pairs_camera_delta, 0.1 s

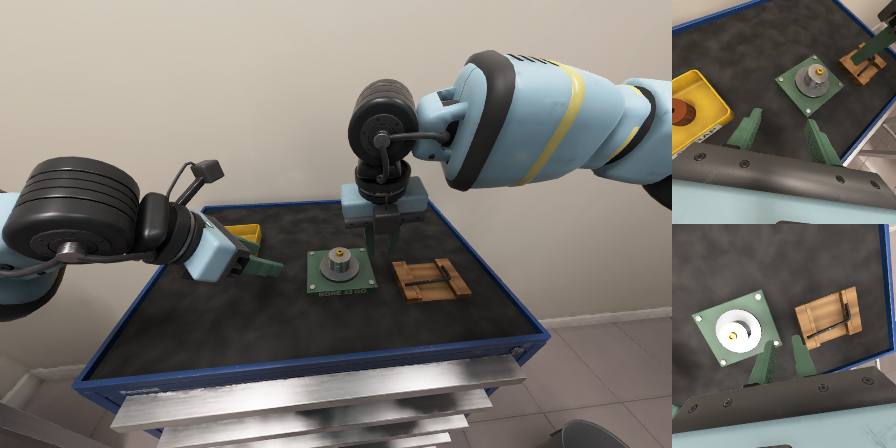R 78 38 386, 13 71 69, 99 -10 -9, 24. L -120 56 365, 47 32 82, 72 40 -57, 60. Base. Head -6 35. Camera 349, 0 -82 -58

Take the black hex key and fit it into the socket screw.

R: position x=+21 y=+5 z=-6 rotation rx=+1.5 ry=-12.4 rz=-13.7 | L: position x=+0 y=+0 z=+0 | base forward=+0 left=+0 turn_left=+0.0
